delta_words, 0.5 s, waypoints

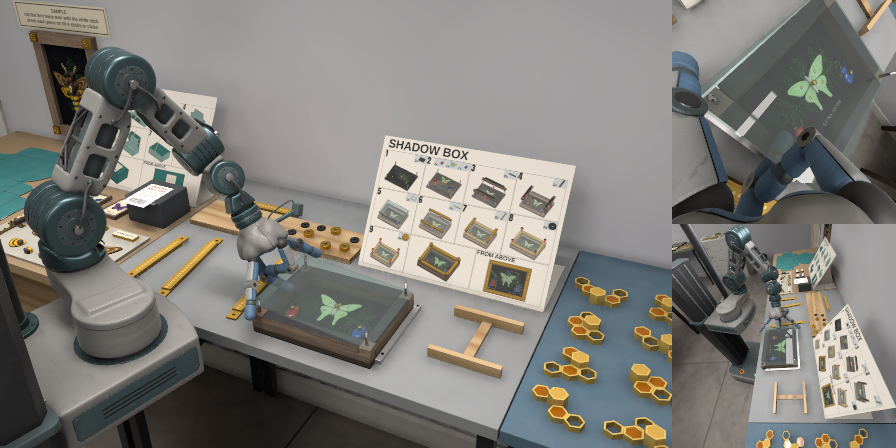R -128 796 1174, 45 86 -24, -48 1 -88, 160, tips 0 -124 137, -23 0 98, 0 126 136, 3 0 150. Base. Camera 846, -2 48 88, 100 4 0

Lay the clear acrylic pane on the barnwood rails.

R left 28 down 6 away 16 tipaway 0t500498498i500500500m500499501r487500508 B500500500
